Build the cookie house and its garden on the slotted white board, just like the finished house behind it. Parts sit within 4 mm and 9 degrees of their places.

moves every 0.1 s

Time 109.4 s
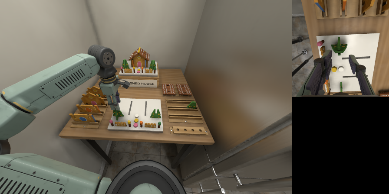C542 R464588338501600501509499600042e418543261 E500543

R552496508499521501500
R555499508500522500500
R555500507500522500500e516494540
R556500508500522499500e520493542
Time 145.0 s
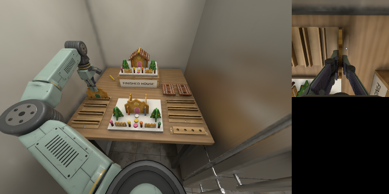C543 R418593377500600500504500600008e425553289 E500543

R502475500
R508462498
R517457496
R532462494
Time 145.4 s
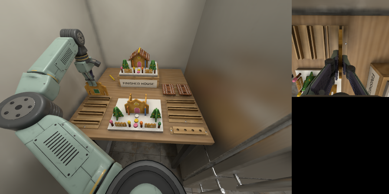C543 R421579376500600500504500600008e428546290 E500543

R546471492
R553481490
R557486490
R557489490
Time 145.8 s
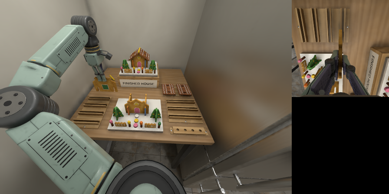C543 R442569372499600501504500600008e429540289 E500543

R559489489
R558489489
R558489489
R558490490
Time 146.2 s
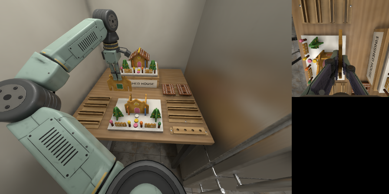C543 R463565368499600500504500600008e432536291 E500543

R557492490
R550501491
R541510492e508497508
R525517496e503502505
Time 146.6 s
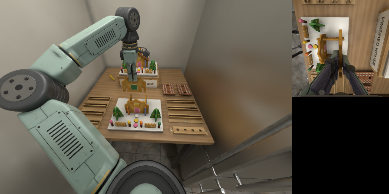C543 R487565364499600500504500600008e437533295 E500543

R512518498e498506502
R502512500e497506501
R500505500e498503499
hold
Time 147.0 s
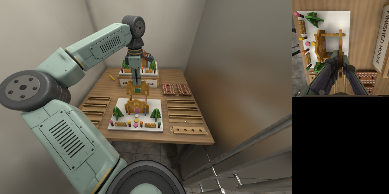C543 R490570363500600500504500600008e437534295 E500543

hold
R499506500
R499514500
R499519500
